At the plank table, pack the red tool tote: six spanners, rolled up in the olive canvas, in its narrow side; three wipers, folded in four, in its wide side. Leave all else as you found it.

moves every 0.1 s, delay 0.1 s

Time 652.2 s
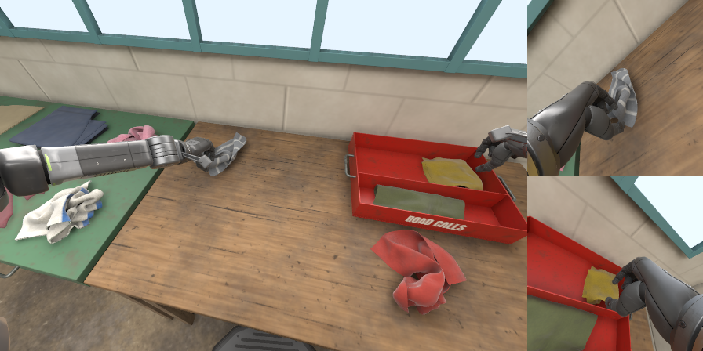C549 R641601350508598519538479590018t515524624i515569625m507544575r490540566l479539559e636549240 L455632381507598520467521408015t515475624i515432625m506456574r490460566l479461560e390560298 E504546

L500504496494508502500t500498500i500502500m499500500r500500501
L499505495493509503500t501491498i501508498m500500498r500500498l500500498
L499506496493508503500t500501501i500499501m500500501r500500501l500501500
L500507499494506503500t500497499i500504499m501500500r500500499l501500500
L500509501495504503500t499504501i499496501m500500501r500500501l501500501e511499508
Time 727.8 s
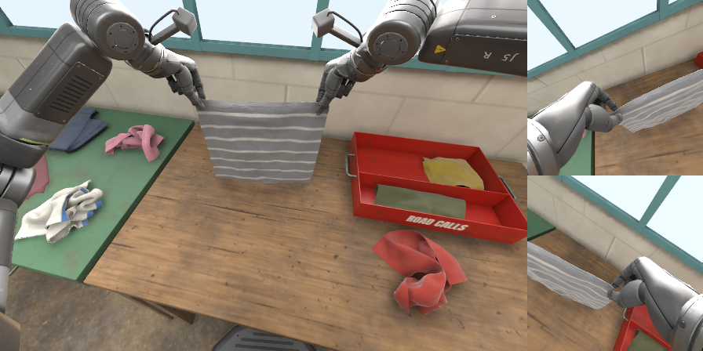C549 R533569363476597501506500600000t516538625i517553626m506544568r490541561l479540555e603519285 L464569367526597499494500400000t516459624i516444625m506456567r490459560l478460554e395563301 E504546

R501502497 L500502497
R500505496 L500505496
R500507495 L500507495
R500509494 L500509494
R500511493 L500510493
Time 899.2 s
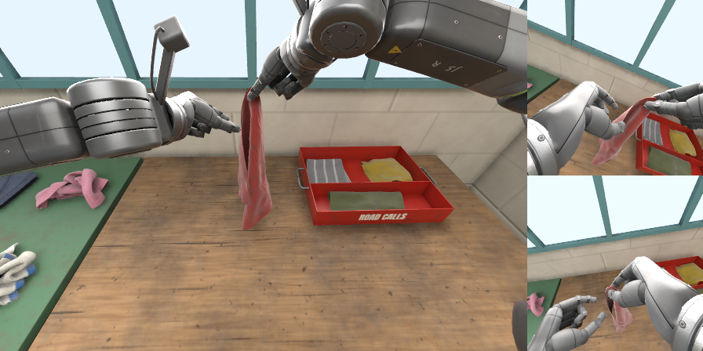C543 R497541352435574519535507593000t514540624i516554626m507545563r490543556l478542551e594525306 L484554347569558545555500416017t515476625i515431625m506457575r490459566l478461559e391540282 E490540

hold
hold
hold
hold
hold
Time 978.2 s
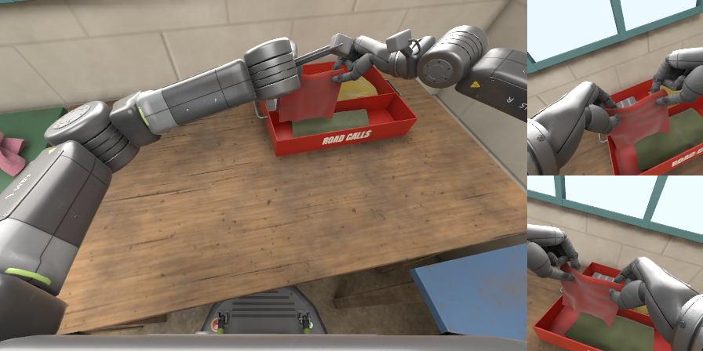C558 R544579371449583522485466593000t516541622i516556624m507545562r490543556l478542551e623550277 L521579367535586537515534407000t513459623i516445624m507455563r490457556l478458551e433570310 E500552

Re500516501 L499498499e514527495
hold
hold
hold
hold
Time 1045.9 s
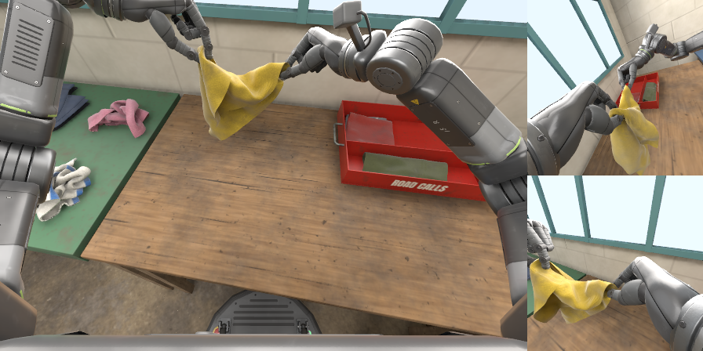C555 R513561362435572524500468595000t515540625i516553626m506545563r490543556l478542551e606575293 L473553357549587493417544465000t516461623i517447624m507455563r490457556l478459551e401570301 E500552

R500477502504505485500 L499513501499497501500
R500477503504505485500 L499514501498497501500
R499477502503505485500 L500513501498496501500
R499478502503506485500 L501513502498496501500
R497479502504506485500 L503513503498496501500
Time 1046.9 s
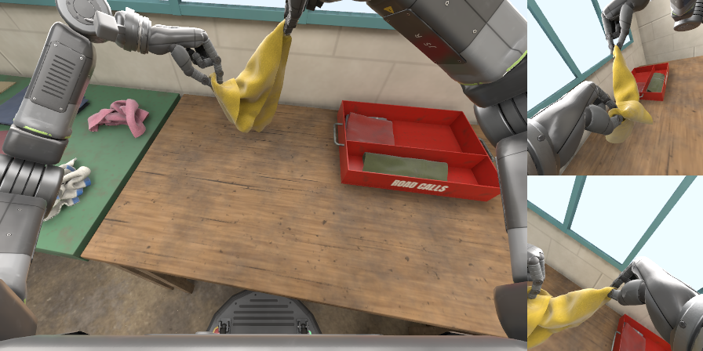C555 R512541366486590542500458591000t515540625i516553626m506545563r490543556l478542551e589546307 L475568361547588492422537450000t516461623i517447624m507455563r490457556l478459551e400576298 E500552

R494483500504506487500 L509512504498495500500
R495486501503505489500 L508510503498496501500
R497490500502504492500e489481500 L506506502498497501500e502500501
R499493500502502495500e495484498 L504504501
R500496499501501498500e499490498
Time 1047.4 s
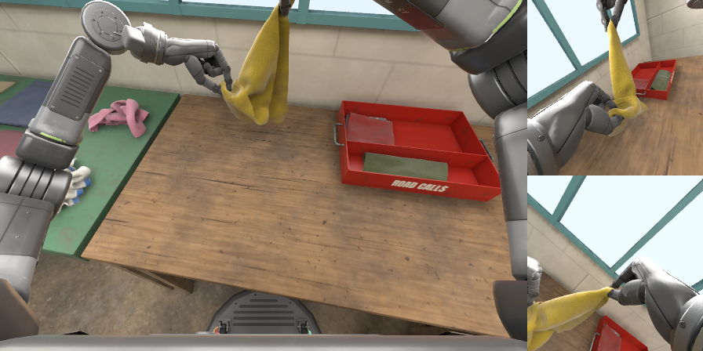C555 R510534367508588546499454589000t515540625i516553626m506545563r490543556l478542551e580534309 L479574363547588492425534443000t516461623i517447624m507455563r490457556l478459551e402579298 E500552

L501500499t501484494i503515494
Lt501485495i502514495
Lt500486495i501513495
L500499499t500490497i500508497m500501503r500501502l500501501
Lt500498499i500500499m500502506r500501503l501502506
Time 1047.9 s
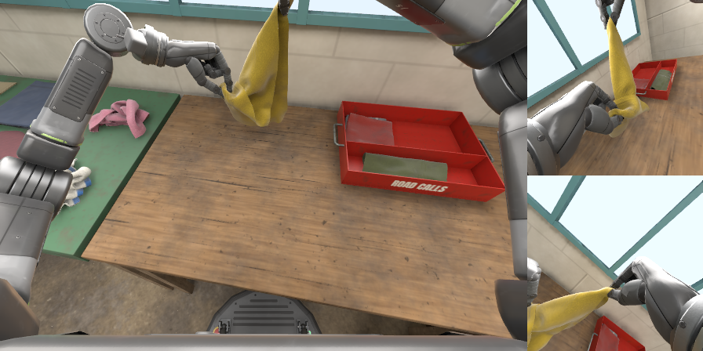C555 R510534367509588547499453588000t515540625i516553626m506545563r490543556l478542551e579532309 L479574363547588492426534443000t516461623i517447624m507455563r490457556l478459551e402579298 E500552

Lt499504501i499494501m500503508r500502508l501502505
L500499499t499505501i499493501m499501508r500501505
Lt499506501i499494501l500500502
Lt500504500i499496500m500499503r500500502
Lt500504500i499497500l500500502
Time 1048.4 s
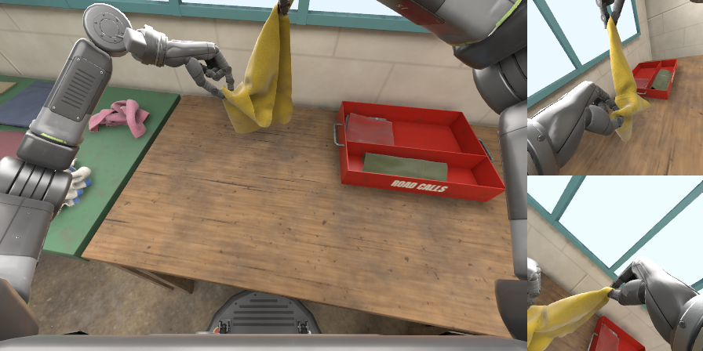C555 R510534367509588547499453588000t515540625i516553626m506545563r490543556l478542551e579532309 L479574363547588492426534443003t515466624i516440625m506457573r490459563l478461557e402579298 E500552

Li500498500r500500502
Lt500501500r500500502l501500502
Lt501503500i500497500
L500498498t500503500
hold
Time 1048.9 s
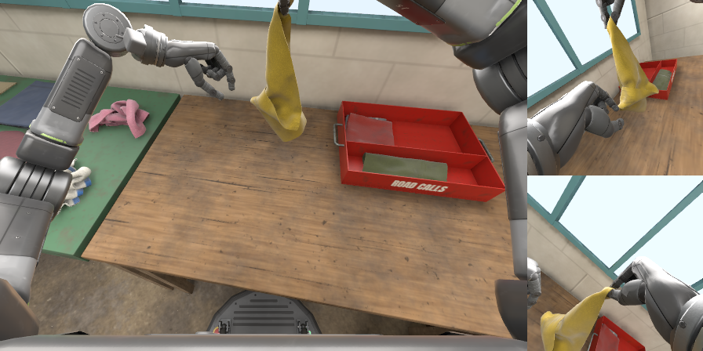C555 R510534367509588547499453588000t515540625i516553626m506545563r490543556l478542551e579532309 L479574363547588492426534443009t515470624i515436625m507457574r490459566l479461559e402579298 E500552

L500499499
Lt500503500i500497500
L500499499
hold
hold
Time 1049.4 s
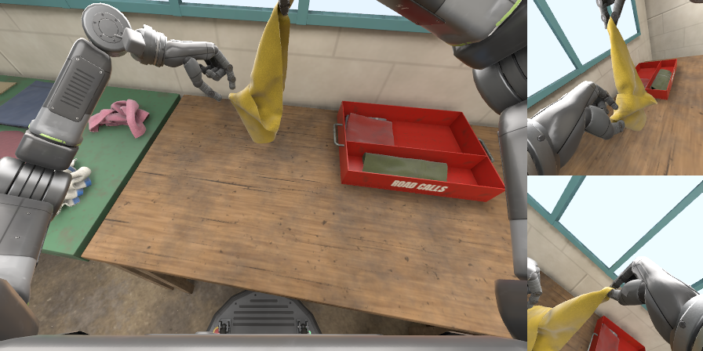C555 R510534367509588547499453588000t515540625i516553626m506545563r490543556l478542551e579532309 L478574363547588492426534443014t515474624i516433625m507457574r490459566l479461559e401579298 E500552

Lt500503500i499497500
L499499499500499500500
L498498498i499497500
L494496496498497498500t500503500i500497500
L491495494497495497500
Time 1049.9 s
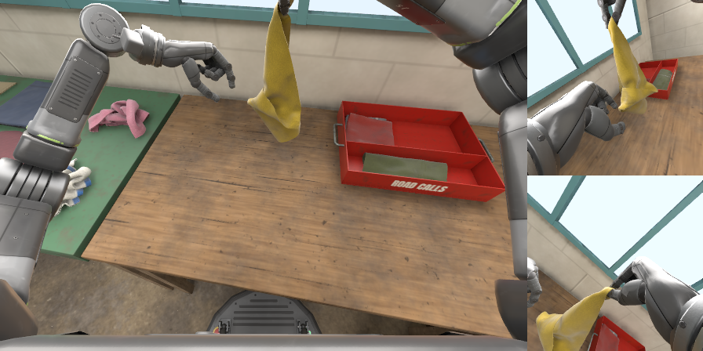C555 R510534367509588547499453588000t515540625i516553626m506545563r490543556l478542551e579532309 L477574363547588492426534442019t515477624i515429625m507457574r490459566l479461559e401579298 E500552

L486493493496493496500
L483492492495492495500i500499500
L480493491494490494500
L480495491494489493500
L480499491494488492500
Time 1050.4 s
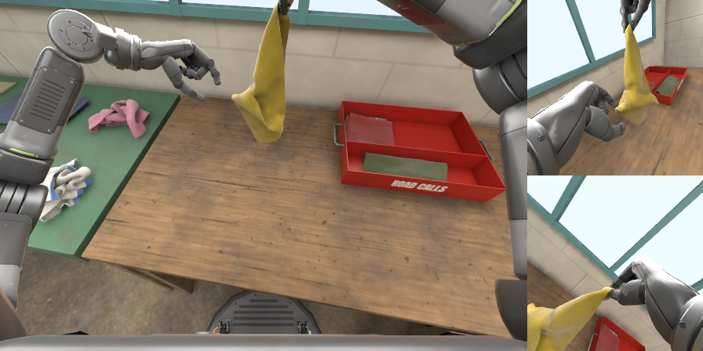C555 R510534367509588547499453588000t515540625i516553626m506545563r490543556l478542551e579532309 L469571360556583493439535429022t515479624i515427625m507457574r490459566l479461559e394580291 E500552

L480504491493487492500
L481508491493487491500
L481511492493486491500
L482512492493486490500
L482512492493486490500
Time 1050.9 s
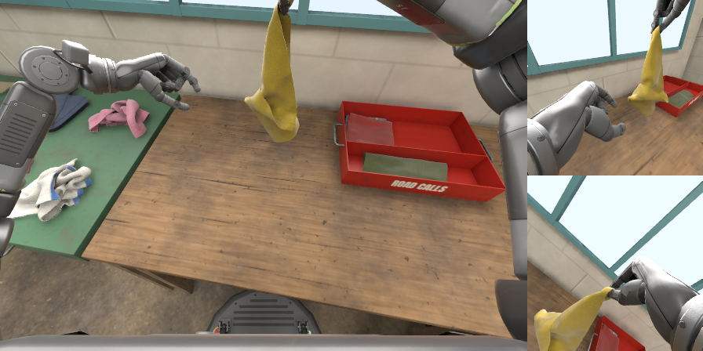C555 R510534367509588547499453588000t515540625i516553626m506545563r490543556l478542551e579532309 L459574356569572498464532412022t515479624i515427625m507457574r490459566l479461559e383584278 E500552

L484511493493487492500
L486509494494489493500
L491506495496492495500
L494504497498495497500
L498501498
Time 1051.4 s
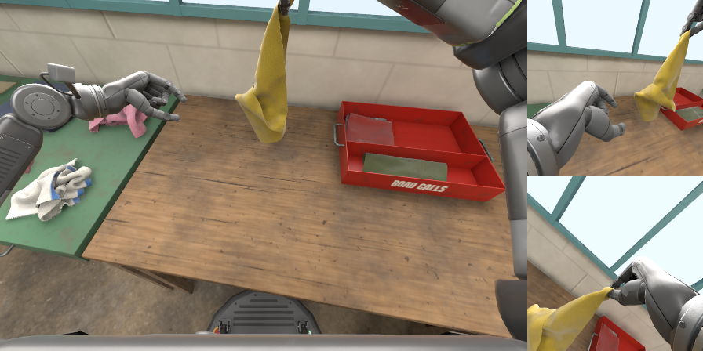C555 R510534367509588547499453588000t515540625i516553626m506545563r490543556l478542551e580532309 L452579354578563506486526405022t515479624i515427625m507457574r490459566l479461559e377586265 E500552

L500500498499499499500
hold
hold
hold
hold
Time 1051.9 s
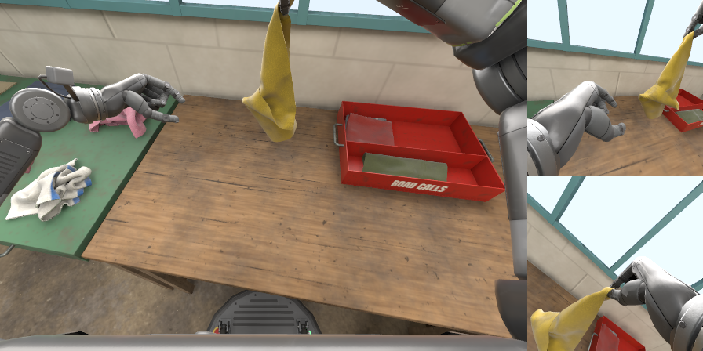C555 R510534367509588547499453588000t515540625i516553626m506545563r490543556l478542551e580532309 L451580354579561506488525404022t515479624i515427625m507457574r490459566l479461559e376585263 E500552

L502499500
R502498499 L503499500
hold
hold
R502499498
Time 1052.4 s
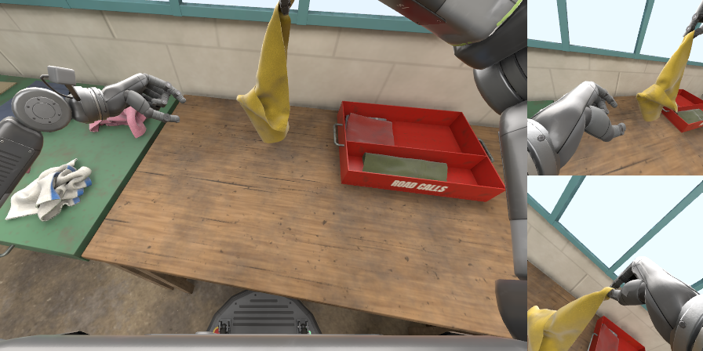C555 R510534367509588547499453588000t515540625i516553626m506545563r490543556l478542551e580532309 L452580354579562506488525404022t515479624i515427625m507457574r490459566l479461559e376586263 E500552

hold
hold
R501499499
hold
hold
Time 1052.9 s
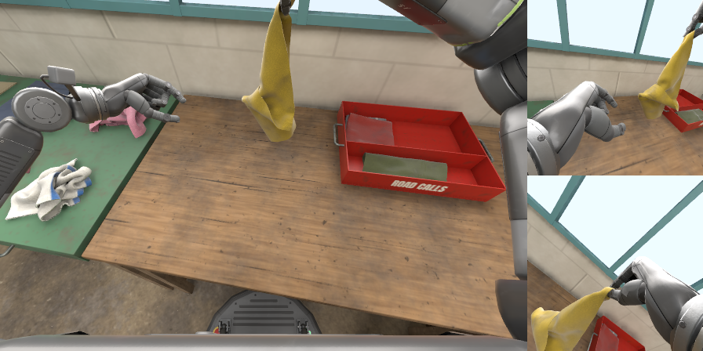C555 R511534367509588547499453588000t515540625i516553626m506545563r490543556l478542551e580532309 L452580354579562506488526404022t515479624i515427625m507457574r490459566l479461559e376586263 E500552

hold
hold
hold
hold
hold
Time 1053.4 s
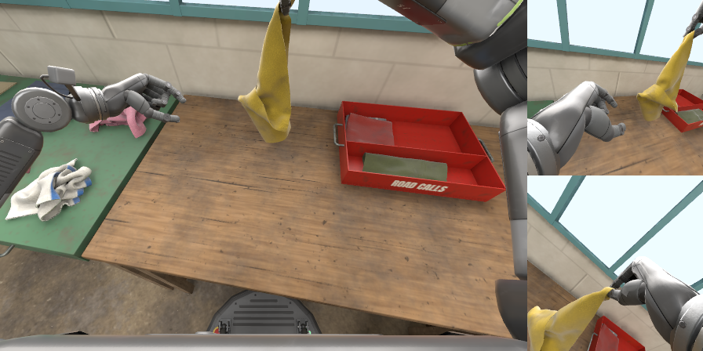C555 R511534367509588547499453588000t515540625i516553626m506545563r490543556l478542551e580532309 L452580354579562506488525404022t515479624i515427625m507457574r490459566l479461559e376586263 E500552

hold
hold
hold
hold
hold
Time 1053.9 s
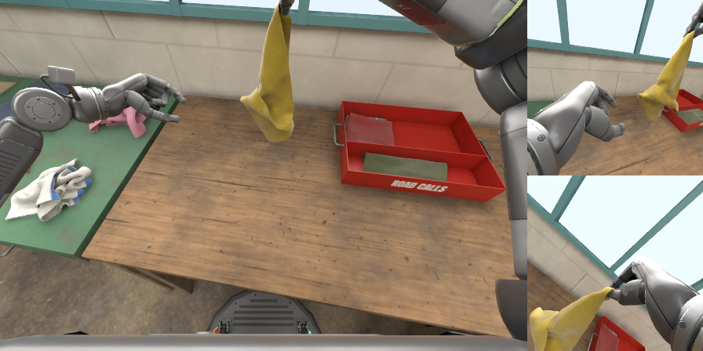C555 R511534367509588547499453588000t515540625i516553626m506545563r490543556l478542551e580532309 L452580354579562506488525404022t515479624i515427625m507457574r490459566l479461559e376586263 E500552

hold
hold
hold
hold
hold
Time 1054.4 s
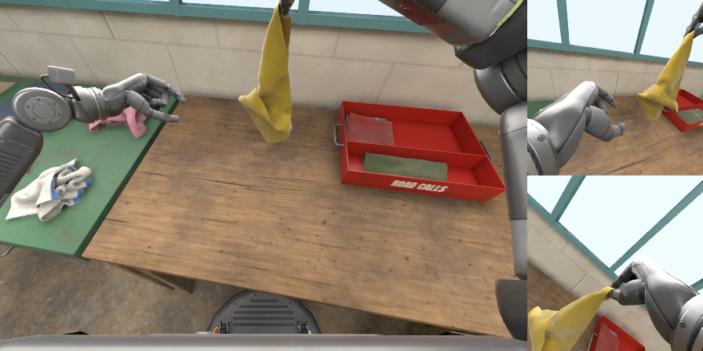C555 R511534367509588547499453588000t515540625i516553626m506545563r490543556l478542551e580532309 L452580354579562506488526404022t515479624i515427625m507457574r490459566l479461559e376586263 E500552

hold
hold
hold
hold
hold
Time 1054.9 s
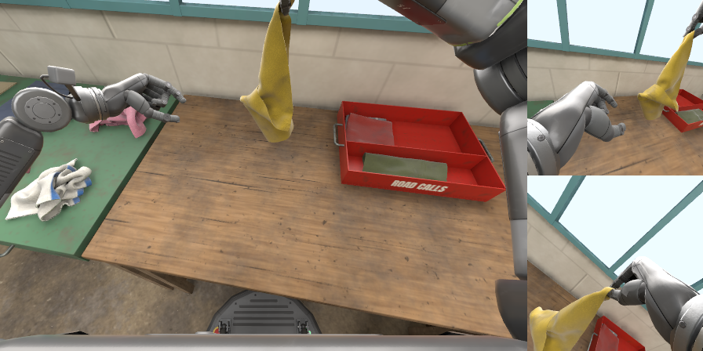C555 R511534367509588547499453588000t515540625i516553626m506545563r490543556l478542551e580532309 L452580354579562506488526404022t515479624i515427625m507457574r490459566l479461559e376586263 E500552

hold
hold
hold
hold
hold
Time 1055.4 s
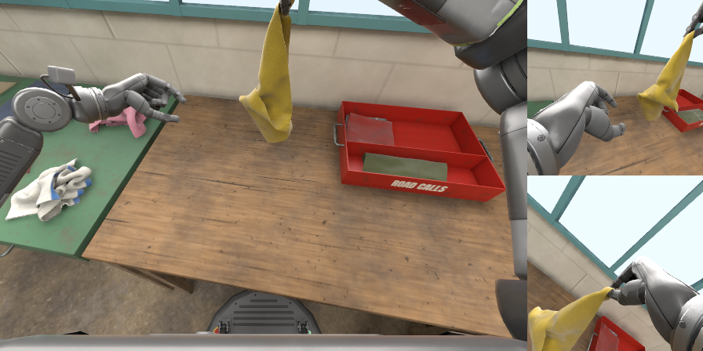C555 R511534367509588547499453588000t515540625i516553626m506545563r490543556l478542551e580532309 L452580354579562506488526404022t515479624i515427625m507457574r490459566l479461559e376586263 E500552

hold
hold
hold
hold
hold
hold
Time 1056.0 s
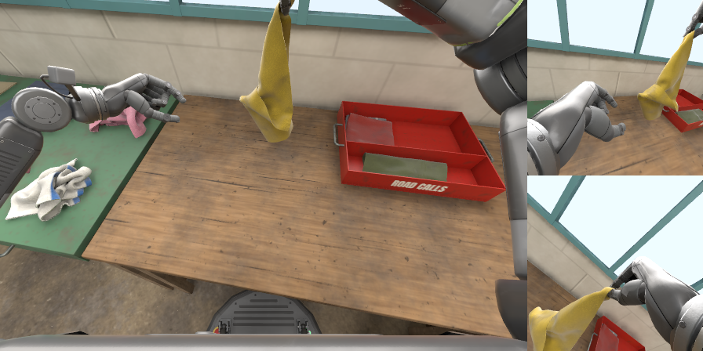C555 R511534367509588547499453588000t515540625i516553626m506545563r490543556l478542551e580532309 L452580354579562506488525404022t515479624i515427625m507457574r490459566l479461559e376586263 E500552

hold
hold
R501499499500501500500t502523491i504478491
Rt501518493i503482493
R502499500501503500500t501515495i502486495
R503499501501504500500t500512496i500489496e498494499
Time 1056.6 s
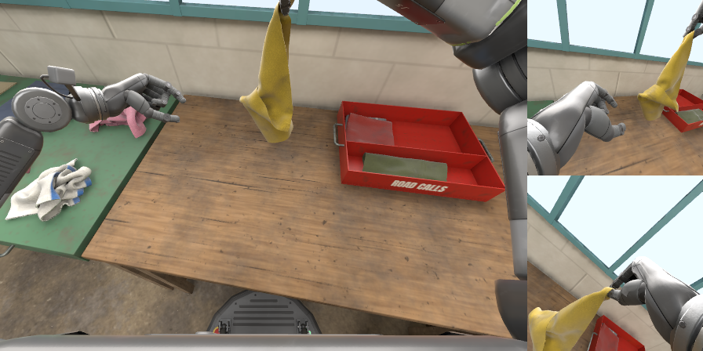C555 R510534367509588547500453588000t516540626i518553626m506545563r490543556l478542551e579532309 L452580354579562506488526404022t515479624i515427625m507457574r490459566l479461559e376586263 E500552

R503499502501506500500t500510497i499491497m500500501l500500501e497489498 Le498497500
R503498502501507500500t501508497i501491497m500500502r500499501
R504499503502508500500i501492498m500499503r500499503l501499502e495486497
R504499503502509499500t502508498m500499503r500499503l501499503e493482496
R504499504502510499500t502508498i501495498m500499504r500499503l501499503e490481496
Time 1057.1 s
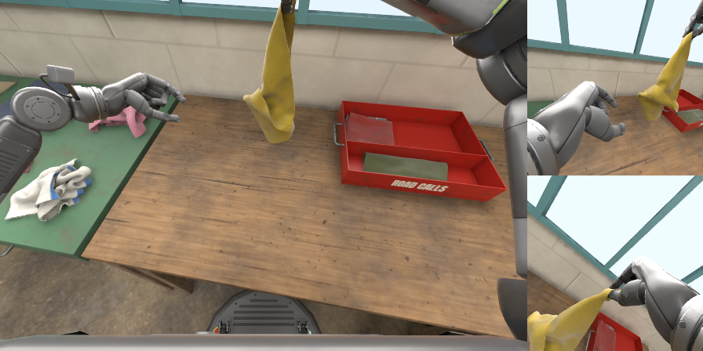C555 R512534369514587547509451587000t514538625i516552626m506544565r490542557l478541552e577527308 L452579354579561506488526404022t515479624i515427625m507457574r490459566l479461559e376585263 E500552

R504499504502511500500r500499503e488482496
R505499505502511500500t501506498i501494498m500500503l500499502e487483496
R505499505502511499500r500499502e485483496
R505499505502511499500m500500502l500500502e484484496
R504498504502512499500r500500501e483484495
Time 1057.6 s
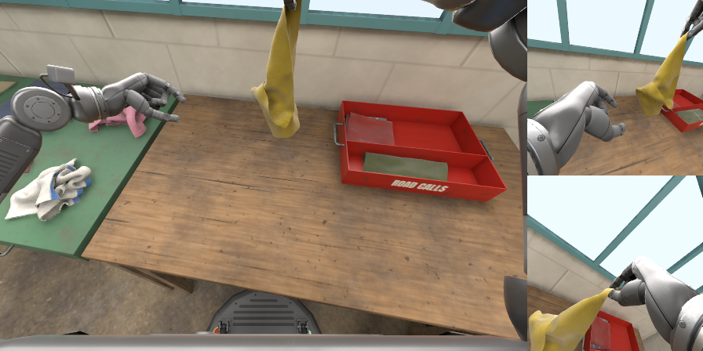C555 R514534372525585546525448582000t514540625i516554626m506544569r490541562l478539556e572517306 L452579354579562506488526404022t515479624i515427625m507457574r490459566l479461559e376585263 E500552

R504499504502511500500i501494499r500500501l501500501e482485495
R504499505502511500500m500500501e482488496
R505499505502511499500e482494498
R505499504502510499500
R504499503502508499500
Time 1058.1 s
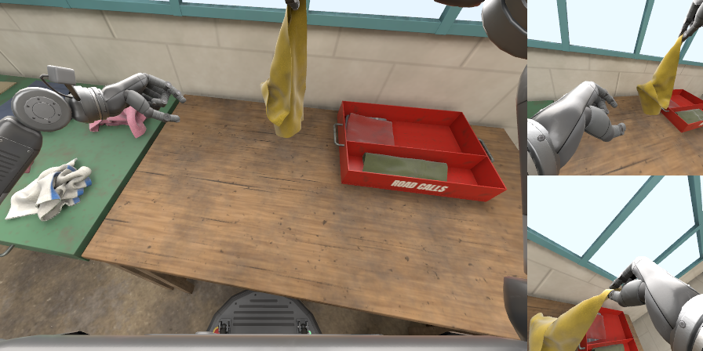C555 R516534375535583543540445573000t514538625i517553626m506543571r490541563l479539557e563511304 L452579354579562506488526404022t515479624i515427625m507457574r490459566l479461559e376585263 E500552

R503498503502507500500e487497499
R503499502501506500500
R502499501501505500500e489495497
R503500501
R502498500501502500500
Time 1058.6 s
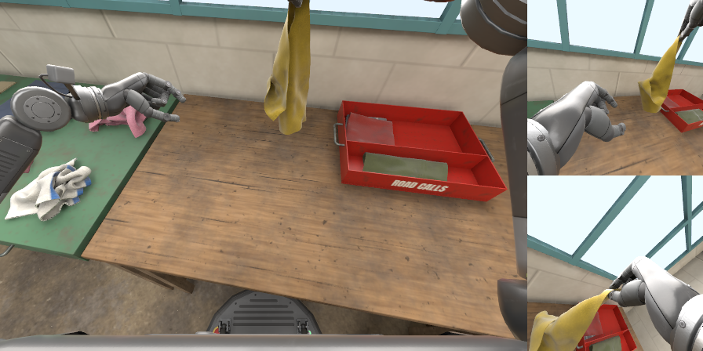C555 R518534377541582540548443567000t514538625i517553626m506543571r490541563l479539557e557510304 L452579354579562506488526404022t515479624i515427625m507457574r490459566l479461559e376585263 E500552

hold
Rr500500501
hold
hold
hold
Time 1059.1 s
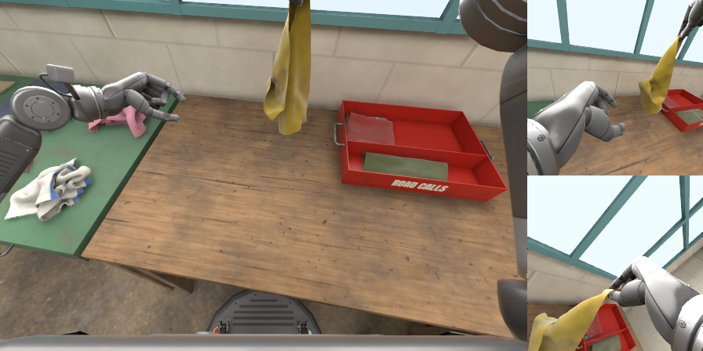C555 R518534377542582540550443565000t514538625i517553626m506543571r490541564l479539557e556509304 L452579354579562506488526404022t515479624i515427625m507457574r490459566l479461559e376585263 E500552

hold
hold
hold
hold
hold
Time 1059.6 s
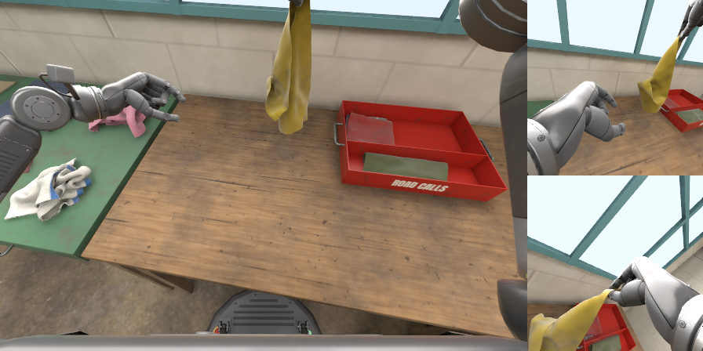C555 R518534377542582540550443565000t514538625i517553626m506543571r490541564l479539557e556509304 L452579354579562506488526404022t515479624i515427625m507457574r490459566l479461559e376585263 E500552

hold
hold
hold
hold
hold
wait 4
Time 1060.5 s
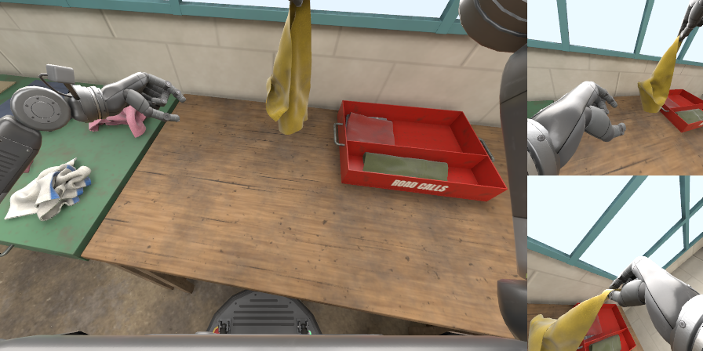C555 R518534377542582540550443565000t514538625i517553626m506543571r490541564l479539557e556509304 L452579354579562506488526404022t515479624i515427625m507457574r490459566l479461559e376585263 E500552

hold
hold
hold
hold
hold
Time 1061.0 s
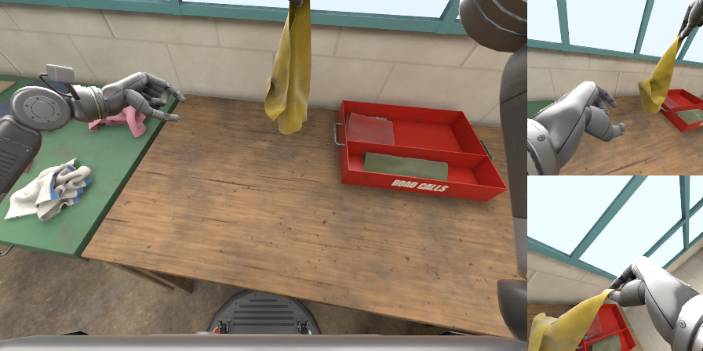C555 R518534377542582540550443565000t514538625i517553626m506543571r490541564l479539557e556509304 L452579354579562506488526404022t515479624i515427625m507457574r490459566l479461559e376585263 E500552

hold
R502499499500501500500 L503498498
R503498499 L505498498501499500500
R503498499501502501500 L507499498501497500500
R504497498502503501500r500500499 L509500498501496500500
R505496498502504501500 L511499498501495500500
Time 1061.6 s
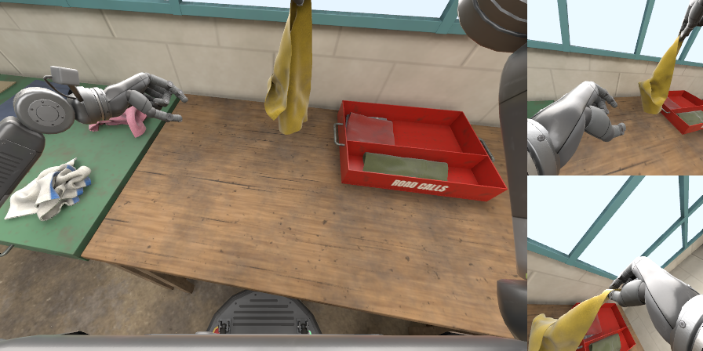C555 R518533377542582540551443564000t514538625i517553626m506543571r490541564l479539557e556509304 L453579353578561509490526404022t515479624i515427625m507457574r490459566l479461559e376585263 E500552

R507495498502505501500e496495497 L514499497501494500500t500501500
R507495498502506502500 L517498497501492500500
R508494497503506502500 L519499496502491499500
R508495497503507502500 L521500496502490499500
R510494498503508502500e494496497 L523499496502490499500
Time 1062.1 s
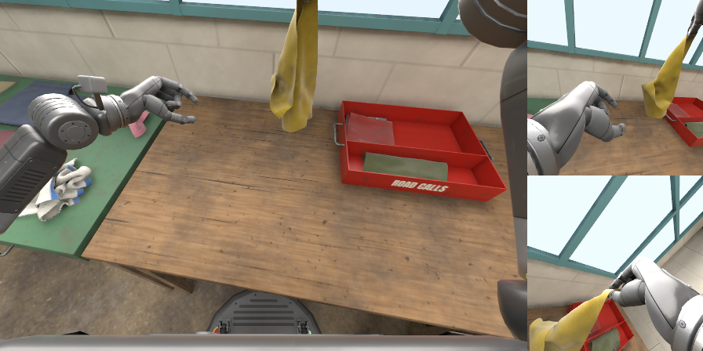C555 R522532376544581539559441556000t514538625i517553626m506543571r490540563l479539557e554508303 L461580353577560521503529404023t514480624i515427625m507457574r490459566l479461559e377587264 E500552

R509494498503508502500e492494496 L523498496502489499500
R509492498504508502500e493494496 L523499496502489499500i500499500
R509493498504508502500e494495496 L523499496502489500500
R510494498503508502500e494496497 L523500496502489500500
R510494498503508503500 L523499497503489499500
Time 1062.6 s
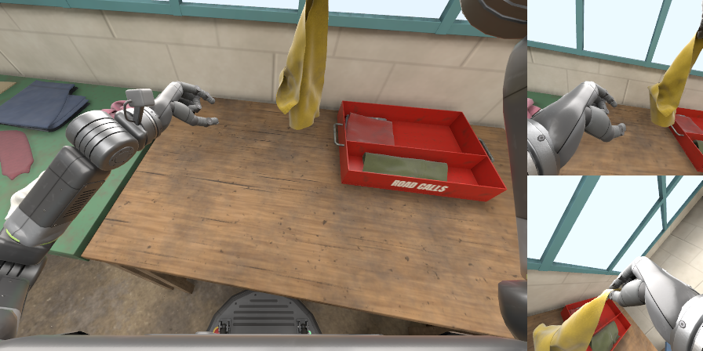C555 R526529376546580537568441543000t514538625i517553626m506543571r490540563l479539557e551506301 L472580352572558537522531408023t514480624i515426625m507457574r490459566l479461559e389600269 E500552

R510493497504508503500 L524499497503489499500
R510493497504508502500 L524499496502489500500
R510493498503509502500e492498497 L524499496502489500500
R509494498503509502500e491497496 L523499496502489499500
R509494498504508502500e492496496 L523499496502489499500
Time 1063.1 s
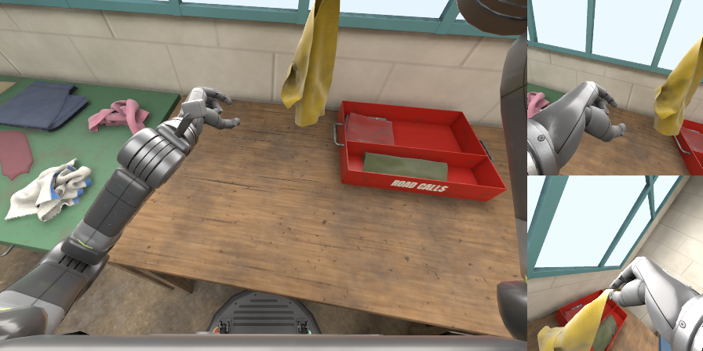C555 R530526375548580535576442528000t514538625i517553626m506543571r490540563l479539557e549505301 L484580351564555553540534415023t515480624i515426625m507457574r490459566l479461559e408612275 E500552

R509493498504508502500e493495495 L523499496502489499500e537510509
R510493498503508502500e492495495 L524499497502490500500
R509493498503508502500e491497496 L523499497502490500500
R508494498503507502500e493497497 L521499497502490499500t500501500e529503508
R507495498503506502500e494498497 L518500497502492499500e523500508
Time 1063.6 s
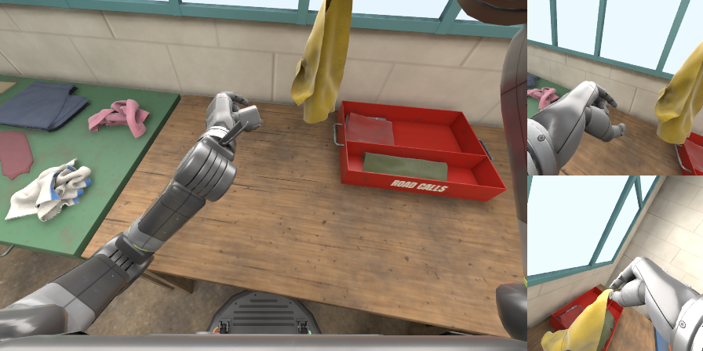C555 R535523375550580533581443514000t514538625i517553626m506543571r490540563l479539557e545502298 L495580350554552566556536426023t515480624i515426625m507457574r490459566l479461559e427617279 E500552

R506495498503505502500e495498497 L515499497502493500500
R505496498502504501500e496499498 L512500498501494500500
R504496498501503501500e496499499 L510498498501496500500
R503497498501502501500 L507499498500497500500
R501498498501502501500 L505499498500498500500
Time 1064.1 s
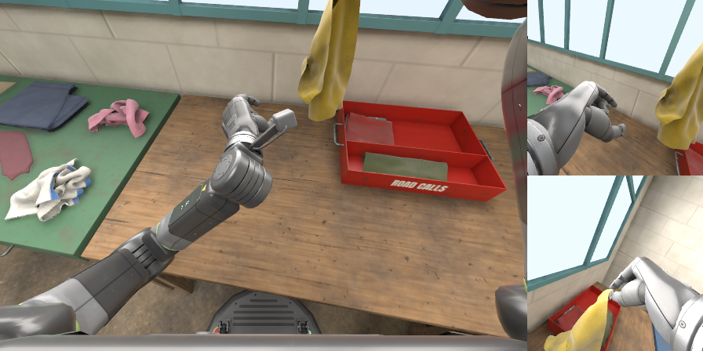C555 R537522374551580531584445505000t514538625i517553626m506543571r490540563l479539557e542501297 L501579349546550573564538433024t514481624i515426625m507457574r490459566l479461559e437618281 E500552

hold
R500499499
hold
hold
hold
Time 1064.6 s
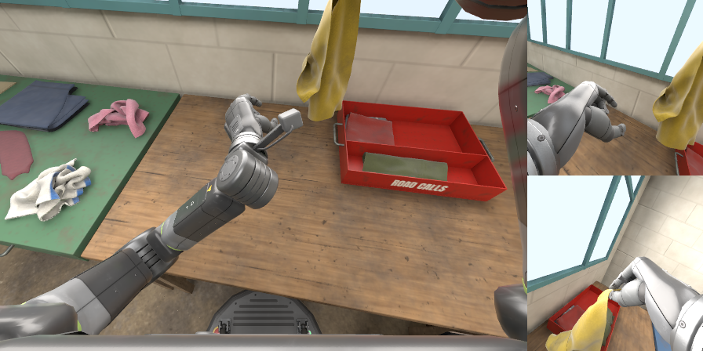C555 R537521374551580531584446504000t514538625i517553626m506543571r490540563l479539557e541502297 L502579349546551573565537434024t514481624i515426625m507457574r490459566l479461559e440618281 E500552

hold
hold
hold
hold
hold
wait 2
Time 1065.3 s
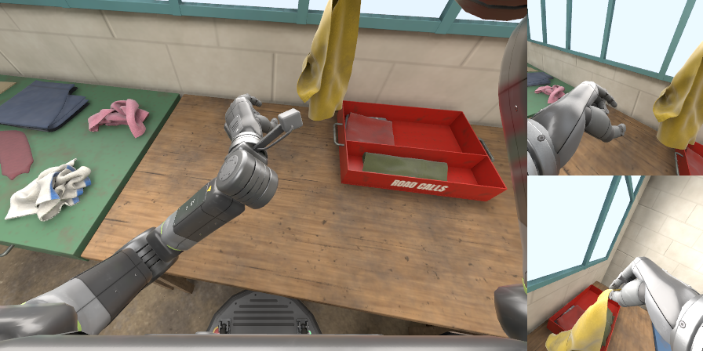C555 R537521374551580531584446504000t514538625i517553626m506543571r490540563l479539557e541502297 L502579349546551573565537434024t514481624i515426625m507457574r490459566l479461559e440618281 E500552

hold
hold
hold
hold
hold
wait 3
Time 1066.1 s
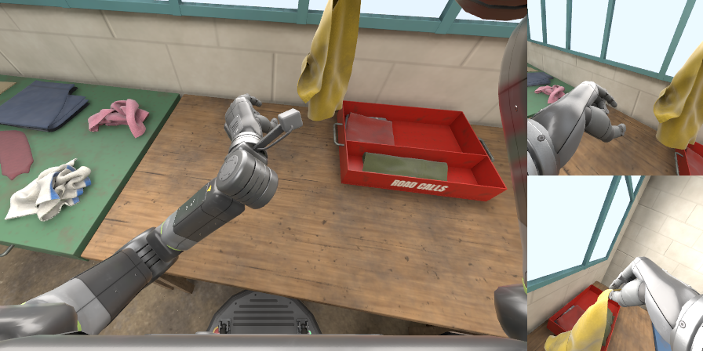C555 R537521374551580531584446504000t514538625i517553626m506543571r490540563l479539557e541502297 L502579349546551573565537434024t514481624i515426625m507457574r490459566l479461559e440618281 E500552

hold
hold
hold
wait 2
L503499500501499502500
L506499500502498504500
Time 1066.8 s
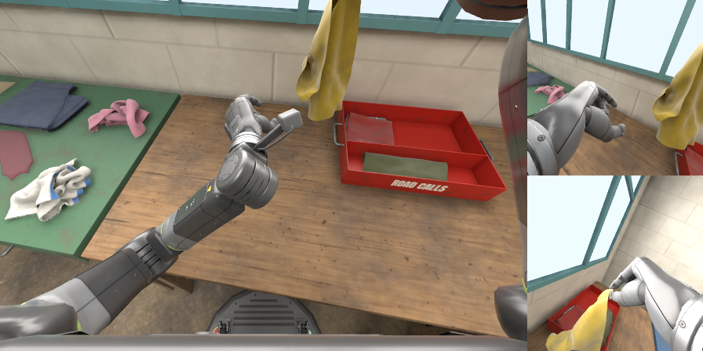C555 R537521374551580531584446504000t514538625i517553626m506543571r490540563l479539557e541502297 L502579349545551573565538434024t514481624i515426625m507457574r490459566l479461559e440618281 E500552

L510499500504498507500
L514499501505497511500t501499500i500501500
L519500502506496514500
L521500503507495516500
L522500503507495517500e515490512
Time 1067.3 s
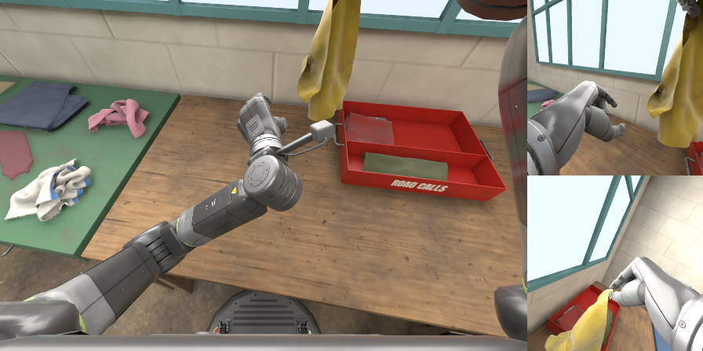C555 R537521374551580531584446504000t514538625i517553626m506543571r490540563l479539557e541502297 L508580351532551580560554441023t515480624i515427625m507457574r490459566l479461559e444616284 E500552

L522500502507495517500t500501500e514489513
L522500502508495517500t500499500i500502500m500500499r500500499l500500499e515488512
L521500502507496516500i500501500m499500500r500501500l500500501e513485514
L519500502506496515500t500498500i500502500l500500499e510481518
L516500502506496513500t500499500i500499500m500500501r500500501l500500501e508480519
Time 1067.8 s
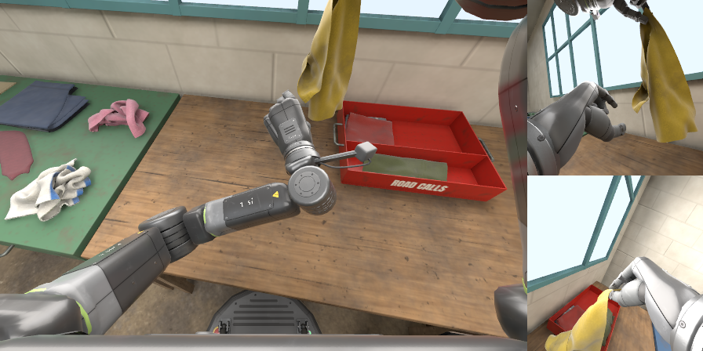C555 R537521374551580531584446504000t514538625i517553626m506543571r490540563l479539557e541502297 L519580353509546588545577455022t515479624i515428625m506457574r490460566l478461559e452610291 E500552

L511500502504497509500e505483514
L507499501502499506500i500499500e503488509
L503499499501500503500e501494505
hold
hold
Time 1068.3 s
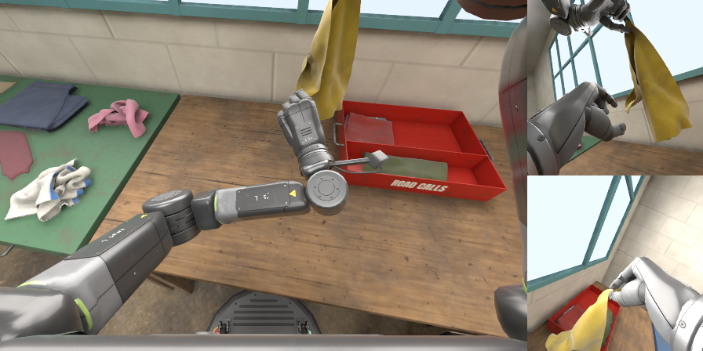C555 R537522374551580531584446504000t514538625i517553626m506543571r490540563l479539557e541502297 L523580353500541591536585461022t515479624i515427625m506457574r490460567l478461560e455602297 E500552

hold
L500499499
hold
hold
L499499499
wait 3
L501499502e500496503
L502499505e500492506
L502499510e500486510
